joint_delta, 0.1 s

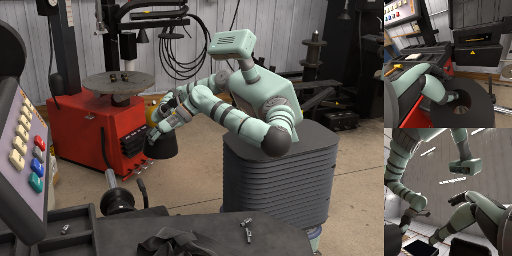R joints 71 56 -52 113 22 54 -21, 516 0 903, 38 90 22, -61 6 79, 81, tips 13 -10 103, 18 89 104, 3 90 105. L joints 93 84 -44 123 -154 98 -97, 641 230 883, 40 -39 -83, -77 -64 -7, 24, tips 13 -21 104, 19 -56 105, 4 -59 105. Torso joints 38. Camera 878 1278 1403, -30 -86 -41, -95 33 1

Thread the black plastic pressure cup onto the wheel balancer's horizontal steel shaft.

R483480503500565460519500t500500500i500500500m500500500 L531442485504501504484485t507461480i498526488m500514495
